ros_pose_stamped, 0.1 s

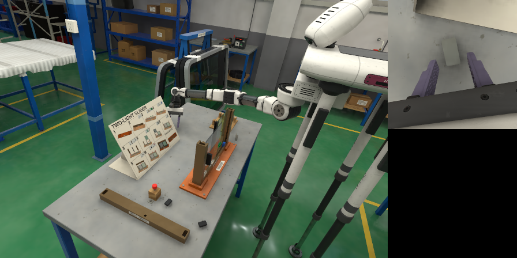R 875 -12 38, -19 38 -90, 90 44 0, 47. Base. Camera 232 1072 804, 35 -77 -53, -88 -46 9
pose: {position: {x: 0.8748, y: -0.0125, z: 0.0380}, orientation: {x: -0.516, y: -0.828, z: -0.116, w: 0.184}}
gripper: {position: 0.0472}
base: {forward: 0.0000, left: 0.0000, turn_left: 0.000}

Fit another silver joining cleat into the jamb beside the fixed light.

pose: {position: {x: 0.8748, y: -0.0124, z: 0.0190}, orientation: {x: -0.516, y: -0.829, z: -0.116, w: 0.182}}
base: {forward: -0.0001, left: 0.0000, turn_left: 0.000}
